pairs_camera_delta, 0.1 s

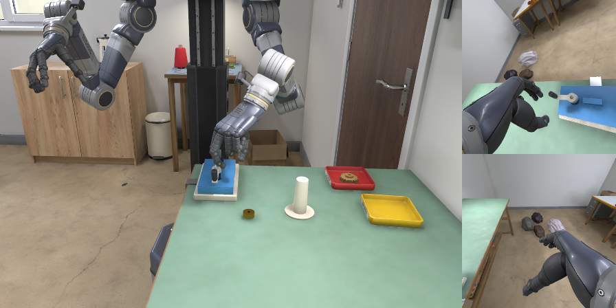R -421 -183 902, 46 89 3, -47 27 -84, 96, tips 15 -12 123, 21 106 124, 4 106 125, -13 107 122, -28 104 102. L 0 12 852, -1 92 39, 83 -21 52, 42, tips 15 -18 124, 23 -75 126, 7 -75 125, -10 -41 65, -21 -39 59. Base. Camera 459, 1 -92 -38

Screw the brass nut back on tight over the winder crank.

R: position x=+0 y=+0 z=+0 rotation rx=+0.0 ry=+0.0 rz=-0.1 | L: position x=+14 y=+21 z=-14 rotation rx=+0.1 ry=-7.8 rz=-3.3 grip=+1 thumb thumb_x=+0 thumb_y=+0 thumb_z=+0 index index_x=+0 index_y=+0 index_z=+0 middle middle_x=+0 middle_y=+0 middle_z=+0 ring ring_x=+0 ring_y=+0 ring_z=+0 little little_x=+0 little_y=-1 little_z=+0 | base forward=+0 left=+0 turn_left=+0.0
